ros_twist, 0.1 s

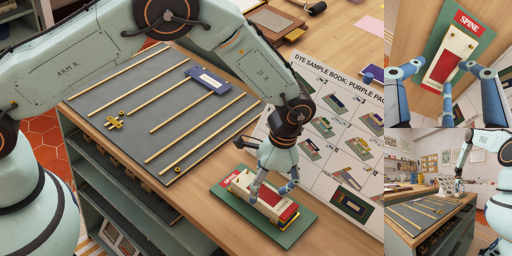R 435 -334 64, -7 0 -100, 100 1 -7, 67, tips 0 -58 147, 29 16 148, -29 16 147. Base. Camera -174 -639 880, 53 48 -70, 70 -72 3

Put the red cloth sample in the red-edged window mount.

twist: {linear: {x: -0.002, y: 0.014, z: 0.060}, angular: {x: 0.00, y: 0.00, z: 0.00}}
gripper: {position: 0.069}
thumb: {thumb_x: 0.000, thumb_y: 0.000, thumb_z: 0.000}
index: {index_x: 0.000, index_y: 0.000, index_z: 0.000}
middle: {middle_x: 0.000, middle_y: 0.000, middle_z: 0.000}
cmd_vel: {linear: {x: 0.000, y: 0.000}, angular: {z: 0.00}}
